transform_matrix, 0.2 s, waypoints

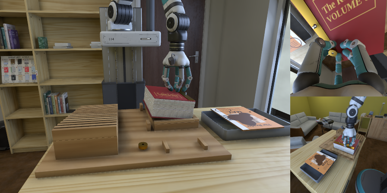R 462 220 133, -1 -1 -100, -98 -20 1, 28, tips 0 -23 147, 18 -5 146, 11 17 146, -13 18 146, -33 -14 149. Base. Camera 1215 19 303, -96 10 -26, 10 99 -1
matrix: 0.197 -0.980 -0.010 0.462 -0.980 -0.197 -0.009 0.220 0.006 0.011 -1.000 0.133; gripper: 0.028; thumb: 0.000 -0.023 0.147; index: 0.018 -0.005 0.146; middle: 0.011 0.017 0.146; ring: -0.013 0.018 0.146; little: -0.033 -0.014 0.149
base: 0.000 0.000 0.000

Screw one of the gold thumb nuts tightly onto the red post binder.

matrix: 0.297 -0.955 -0.006 0.461 -0.955 -0.297 -0.001 0.227 -0.001 0.006 -1.000 0.131; gripper: 0.026; thumb: 0.000 -0.024 0.147; index: 0.015 -0.005 0.146; middle: 0.009 0.013 0.147; ring: -0.013 0.018 0.147; little: -0.026 -0.008 0.146
